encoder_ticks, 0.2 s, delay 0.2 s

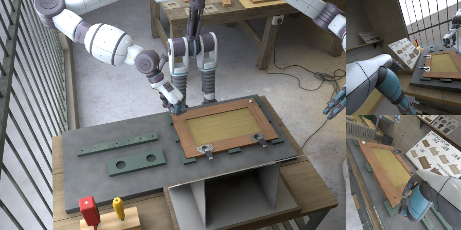R joints 75 80 -90 132 49 -42 35, 481 -269 92, 0 0 -100, 85 53 0, 0, tips 24 43 133, 27 71 135, 9 55 81. L joints 52 53 -34 83 111 -68 -43, 713 318 191, -4 -42 -91, -55 76 -33, 119, tips 21 14 152, 30 -130 154, 6 -130 154. Torso joints 557. Base. Camera 1407 -522 1078, -67 18 -72, 26 96 0
2903,2956,1019,3553,2603,1566,2443,0,24,43,133,27,71,135,9,55,81,2643,2650,1665,2988,3310,1275,1554,119,21,14,152,30,-130,154,6,-130,154,557,0,0,2048

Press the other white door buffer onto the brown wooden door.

2880,2926,1008,3552,2541,1563,2495,0,25,46,132,28,68,133,9,56,81,2642,2650,1665,2987,3311,1275,1553,119,21,13,152,30,-130,154,6,-130,154,557,0,0,2048
